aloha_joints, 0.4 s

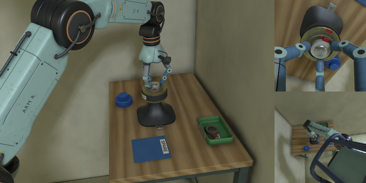R joints -52 34 65 -9 73 -124, 370 472 152, 0 2 -100, -100 3 0, 44, tips 0 -30 146, 27 16 146, -26 14 146. Torso joints 144. Base. Camera 311 -345 584, -1 87 -50, 100 -4 -8
[-0.916, 0.596, 1.135, -0.158, 1.272, -2.160, 0.31, 0.000, -0.030, 0.146, 0.027, 0.016, 0.146, -0.026, 0.014, 0.146, 0.144, 0.000, 0.000, 0.000]

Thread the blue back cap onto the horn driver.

[-1.001, 0.596, 1.033, -0.167, 1.385, -2.048, 0.32, 0.000, -0.031, 0.147, 0.027, 0.015, 0.146, -0.027, 0.015, 0.146, 0.144, 0.000, 0.000, 0.000]
